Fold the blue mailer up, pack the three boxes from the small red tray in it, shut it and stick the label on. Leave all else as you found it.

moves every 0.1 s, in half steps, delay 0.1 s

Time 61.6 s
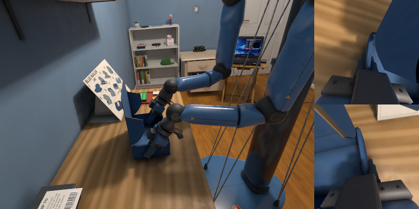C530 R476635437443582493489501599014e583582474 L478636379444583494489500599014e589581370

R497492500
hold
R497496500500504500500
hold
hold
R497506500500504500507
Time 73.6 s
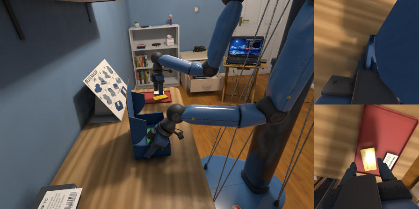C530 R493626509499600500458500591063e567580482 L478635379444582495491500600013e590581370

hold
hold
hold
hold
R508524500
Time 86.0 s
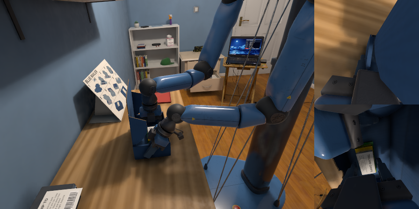C530 R484629409500600500400500490059e551572453 L478635379444582495491500600013e590581370

R500486500e499484499 Le500486500
R500480500e499478499 Le500478500
R500474500e499474499 L499506499e500474500
R500470500e499468499 Le497468500
R499466499e499464499 Le496464501
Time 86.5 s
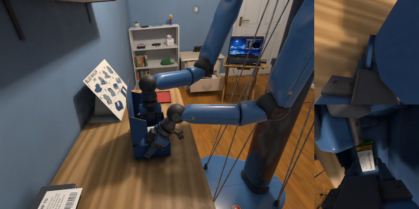C530 R484625409500600500400500490059e551568453 L478635379443582495491500600013e589577370

R499464499e499460499 Le496462501
R499462499e499460499 Le493460501
R499460499e500460500 Le493458501
R497462500e500460500 L500506500e490458501
R499464501e500462500 Le490460501
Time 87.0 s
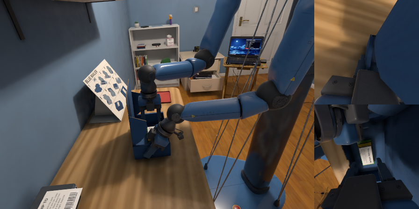C530 R484613409500600500400500490059e551555453 L478635379443582495491500600013e586564371

R500466500e500466500 L500504500e490464501
R499472499e499470499 Le490468501
R497476500e499474499 Le492474500
R497482500e499482499
R500488500e499488499
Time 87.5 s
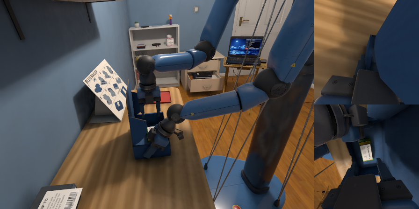C530 R484605409500600500400500490059e551548453 L478635379443582495491500600013e584556371

hold
hold
hold
hold
R500486511491512505500
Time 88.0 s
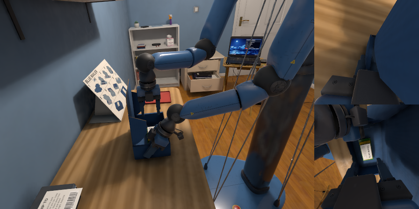C530 R484604409500600500400500490059e551546453 L478635379443582495491500600013e583555371

R503472524480528511496
R506458536470544506500
R504450540462556497491
R503448538458560484500
R502450537458560473486
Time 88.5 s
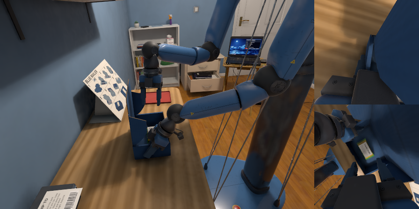C530 R486594417493597476404500528056e560552462 L478635379443582495491500600013e583555371

R503458538462558462500
R503468541465554454496
R497474541466552449500
R490478539469548447497
R483478535474546443500
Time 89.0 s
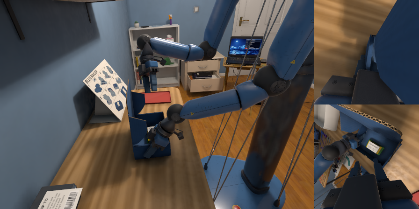C530 R485583429511580442446554564038e557552472 L478635379443582495491500600013e583555371

R479478530477546440500
R475478526478544438500
R472478523479544437500
R470478520484542436500
R467478520487542436500
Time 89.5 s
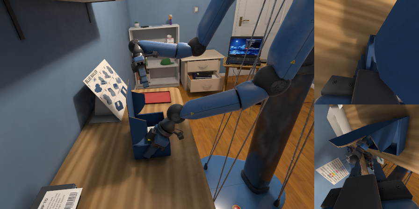C530 R479578435522558422509579561038e547548477 L478635379443582495491500600013e583555371

R465478519489542436500
R464480517491544435500
R463482516492544433500
R461482514495542433500
R457484510499540432500
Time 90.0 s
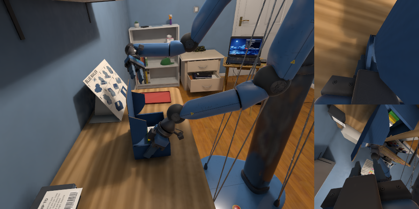C530 R469572440517538409574556537038e538543482 L478635379443582495491500600013e583555371

R456488500502538432500
R467496485506534437500
R480506470506528445500
R493514452504516466500
R502520441
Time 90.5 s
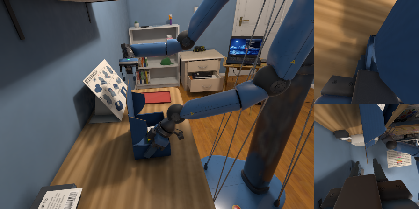C530 R461571436509534406599503510038e534540482 L478635379443582495491500600013e583555371

R505522441
R505520449501500501462
R502512470 L501504499500500500500
hold
hold
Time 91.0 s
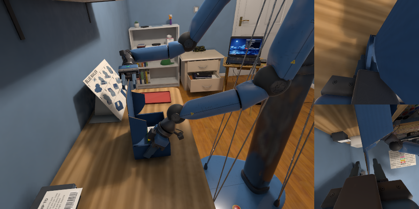C530 R462576424509535407600501510038e535541477 L478635379443582495491500600013e583555371

hold
hold
hold
hold
hold
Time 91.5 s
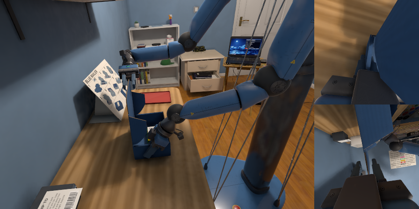C530 R462576424509535407600501510025e535541477 L478635379443582495491500600013e583555371

hold
hold
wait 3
R503500500497500514500
R508500500496500531500
R514502500496500548500
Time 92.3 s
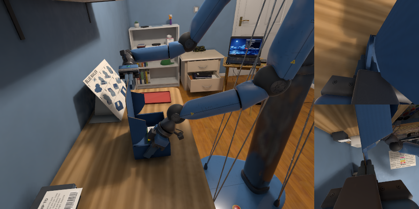C530 R462576424507534406599505510006e536542477 L478635379443582495491500600013e583555371

R517506501494500563500
R517510501492500573500
R517512501492500579500
R515516502492500582500
R513520502493498583500
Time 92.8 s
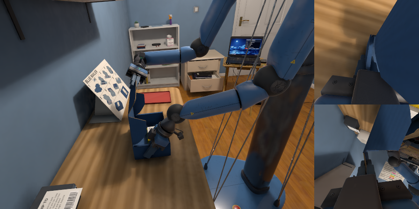C530 R467578425486526404575566507007e556551477 L478635379443582495491500600013e583555371

R510522502493498583500
R508524500493500580500
R503522500493500572500
R500520500495500562500
R500516500498500545500
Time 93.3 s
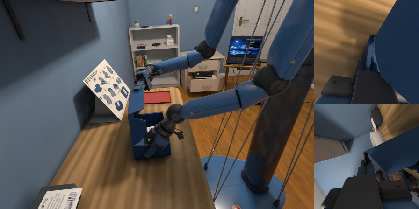C530 R470583425475505403517599501006e559552477 L478635379443582495491500600013e583555371

R497510500501500524525
R497500500500500497500
R497492500502500473500
R499492499504500452500
R497494500506500439509 L500504500500502500527
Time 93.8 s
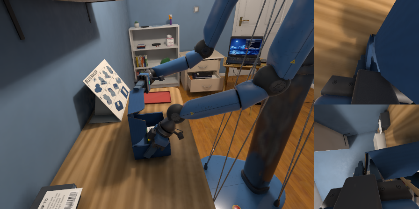C530 R469583425475501403504600500027e557552477 L478635379443582495491500600013e583555371

R494488503505500438500
R495486510505500446500
R504484540503500468500
R515480568502496493500 L500498500500502500524
R518470566512478524500 L503472500
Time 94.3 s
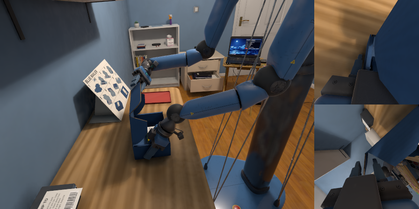C530 R469579429479517404549587505036e559552478 L478636379444582495491500600034e583555371

R511460544525460550503 L506440500500500503506
R502456511533452559500 L507416499500500500500
R496458481536450559509 L511412495500500494516
R495464466540448558500 L522446474506500478500
R496472463542448557515 L533486453511502457517
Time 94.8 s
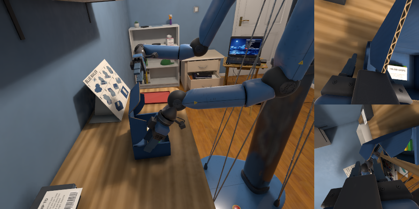C530 R471570437501535406505593535036e550549481 L480619378445583495491500600064e590556370

R493486460542450557500 L536504447513502447500
R489498459543450555515 L536508447515502445514
R489504459545450554500 L522508447514502448500
R489506459545452551506 L502506452511502454500
R489504459546450550500 L466504469505500470500
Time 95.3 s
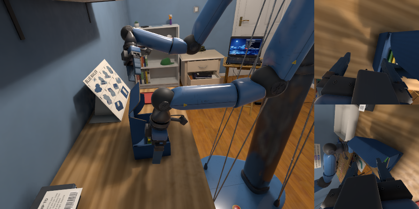C530 R469567426511574433438558553057e539544472 L488619365486599508491491599094e576553367

R487502457548450548500 L439504491503500489500
R483494456548450548500 L451508515
R480488455548448545500 L476510528
R479480451548446543500 L495514521
R480486450547448538500 L501514507
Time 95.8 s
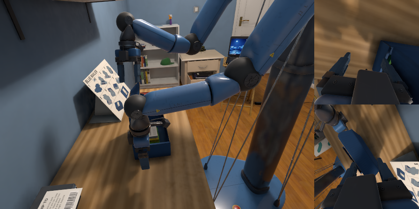C530 R464566414494596474403501526063e537540456 L478622364499599511491489599094e557545365

R486514464536462527500 L501516501
R492542483524476516500 L500518500
R494536497512488507500 L501518499
R496516501
hold
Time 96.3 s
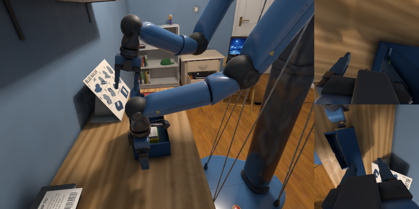C530 R462570406476597498403476491063e540539447 L478623365498599513491487599094e555544364

hold
R497502500
hold
R496502501
hold
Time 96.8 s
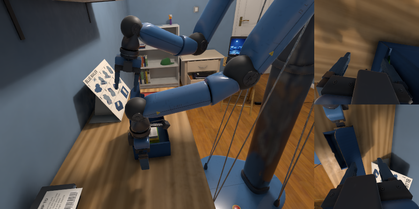C530 R462570407476597498403476491063e540539447 L478624365499599514491486599094e555544364

R494502500
hold
hold
hold
R513520502500500492497
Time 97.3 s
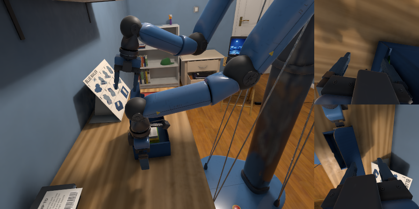C530 R461570407476597498403476491063e540539447 L478624365499599514491486599094e555544364

R527540505501500483500
R525548504501500480500
R518548502502500479495
R513550502502500476500
R510550502502500479497
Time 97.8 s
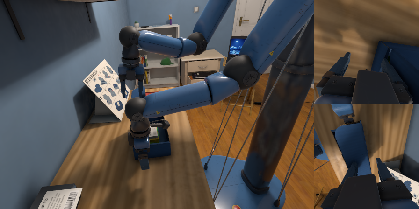C530 R468581408492600499401492491058e539539448 L478624365499599514491486599094e555544364

R521546502502500487500
R535544503
R542546504
R541548503500500503497
R538550503498500510500
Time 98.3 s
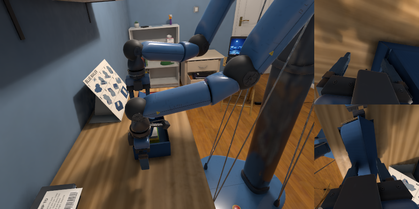C530 R476592409501600500400501491052e542541449 L478624365499599514491486599094e555544364

R535550503499500517500
R532548503499500525500
R530548502498500530500
R524550502496500531500
R518548502498500530500
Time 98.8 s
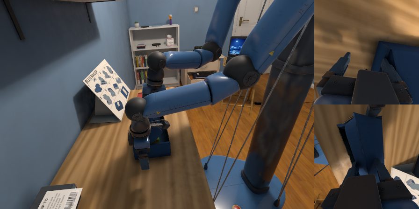C530 R487605409477597498403477491053e563552458 L478624365498599513491486599094e555544364

R514544500498500527500
R511540500498500521500
R506534500498500515500
R506532500500500508503
R514524500500500500500
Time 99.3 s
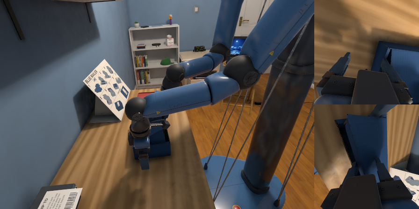C530 R490613410461592497409460491053e573555464 L478624365498599513491487599094e555544364

R521518502500500494500
R517510501
R506504500500500497500
hold
R500502500
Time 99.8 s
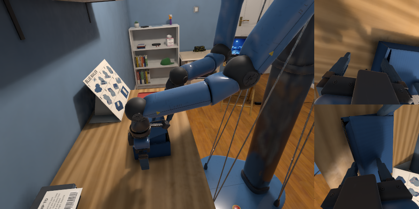C530 R494616410462592497408462491057e575555465 L478624365499599514491486599094e555544364

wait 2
R510514502500498492500
R518524502501498483503
R515526502502500479500
R508524500502500479500
R504520499502500482500
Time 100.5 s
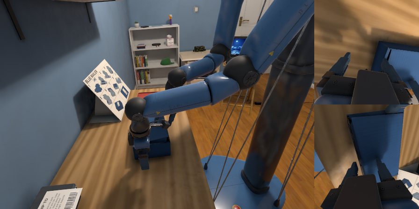C530 R497621411473596497404473491059e572555464 L478624365499599514491486599094e555544364

R500516500500500486500
R499514499500500489500
R499510499
R497506500500500497500
hold
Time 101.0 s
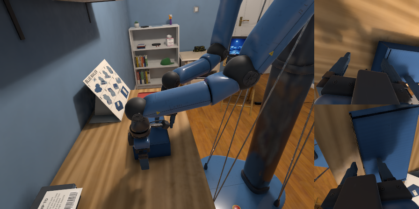C530 R498624411482598498402482490060e569554462 L478624365499599514491486599094e555544364

hold
R497476500 L501484499
R496444498500500500497 L497450494497494503500
R488408493497500503500 L477416478511476517500
R481386485493498507468 L462404456524460532481
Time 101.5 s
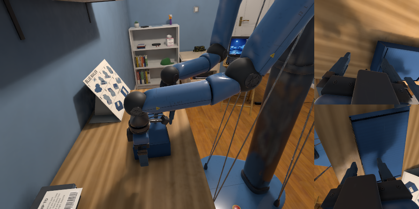C530 R497615410482598498402482490060e569554462 L477616364496599514487486598094e558546365

R465378475491496511500 L451418436531450539500
R450378467490496512460 L445438423537444542464
R440378465488498514464 L443446419540442545500
R440380468487498515500 L449446422538442544460
R446386471488498514500 L452440425537442545460
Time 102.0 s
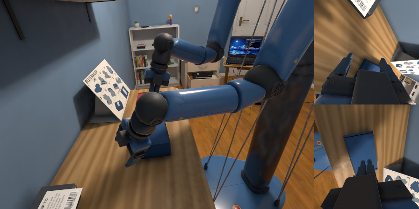C530 R484579402470594486405469490000e561551456 L462595343444578529455442568067e569550356

R453396476491498511500 L454436425537442545463
R467420479494498508500 L456434421538442547500
R478448482496498504500 L458432414538442547500
R489476488 L458432408537444542500
R494494497 L461434405533450538500
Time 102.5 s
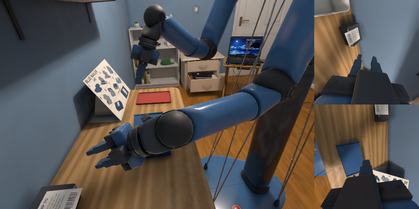C530 R475560397465592480408463491000e552546450 L451579323410542512461410521030e574551355

L467444421523464528500
L478460444514476517500
L490480471507488510500
hold
hold
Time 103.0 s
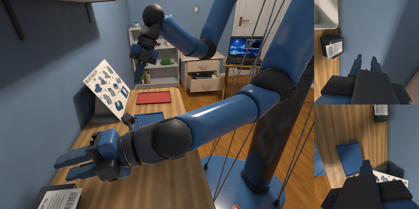C530 R475560396465592480408463491000e551546450 L445568308403524494476403498030e571550351

hold
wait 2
R503498500
hold
R503498500
hold
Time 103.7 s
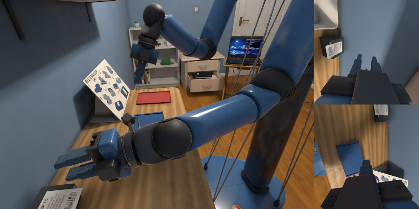C530 R475560396465592480408463491000e551546450 L445569308403523494477403499030e571550351

hold
hold
B500496500
B501483500
B503469500
B504462500
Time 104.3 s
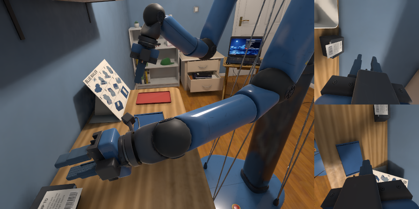C530 R475560398465592481408463490000e551546453 L445569309403523494477403498030e571550354

B503465500
B501476500
hold
hold
L508506476503500500500
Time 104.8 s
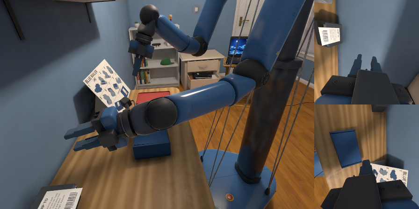C530 R471560416465591479408463491000e548546467 L441568328403524494476403500030e567550369

L503502489
hold
hold
hold
hold
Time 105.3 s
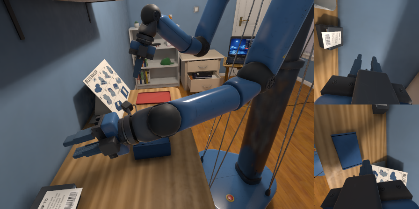C530 R472560413465592480408463491000e548546466 L442568324403524494476403499030e568550368

hold
hold
R500502497 L500502497 B500500500
R498510504e500510500 L498508504e500510500
R498522507e500524500 L498520507e500524500
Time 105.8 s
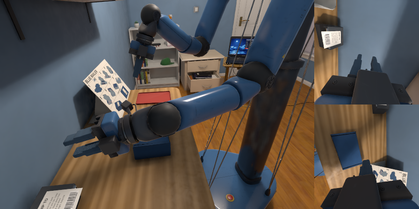C530 R472560413465592480408463490000e548546467 L442569324403524494476403498030e568551368

R500534506e500536500 L500534506e500536500
R501544499e501542501 L501544499e500540500
R502552496e506544503 L502554496e500540500
R502548496e503542503 L502550496e500540500
R500540500e500540500 L500540500e500540500
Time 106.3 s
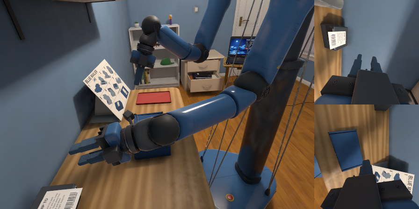C530 R472570414465592480408463491000e548555467 L442579325403524494476403499030e567559369

R500538503e500540500 L500536503e500540500
R500538503e500540500 L500534503e500540500
R501538501e500540500 L500536500e500540500
R501538499e500540500 L501540499e500540500
R501540499e500540500 L501540499e500540500
